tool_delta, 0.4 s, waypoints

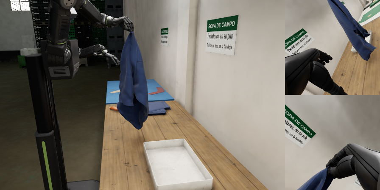R -61 -41 1219, 70 71 -13, 69 -71 -14, 0, tips 10 33 105, 19 41 105, 4 44 106, -11 38 103, -23 40 92. L -244 218 1619, 27 94 -21, -76 34 55, 81, tips 13 10 103, 18 -89 104, 3 -90 105, -11 -90 102, -24 -88 86. Base. Camera 1470, 0 28 96, 100 1 0

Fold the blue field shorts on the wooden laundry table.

R500500499500500500500t507534481i496480489m500489494r500500500l500500500 L500500500500500500500
